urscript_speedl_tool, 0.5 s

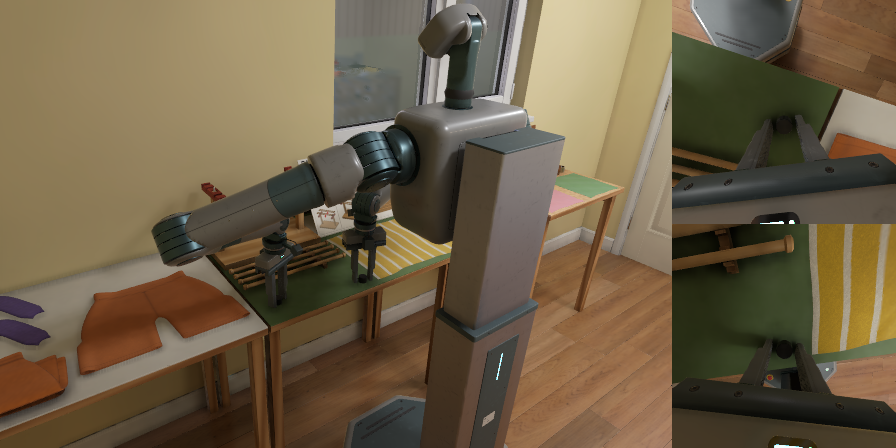R 98 827 1315, 0 100 0, 95 0 30, 40. L -160 827 1189, 0 100 0, -49 0 -87, 41. Base. Camera 1622, 1 44 90, 100 -2 0

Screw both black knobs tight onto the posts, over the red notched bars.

speedl(in_tool([0.002, -0.001, -0.040, 0.00, 0.00, 0.00]), a=5) # right
rq_move(254) # right
speedl(in_tool([-0.002, -0.002, -0.039, 0.00, 0.00, -0.02]), a=5) # left
rq_move(255) # left
set_base([0.000, 0.000, 0.000])
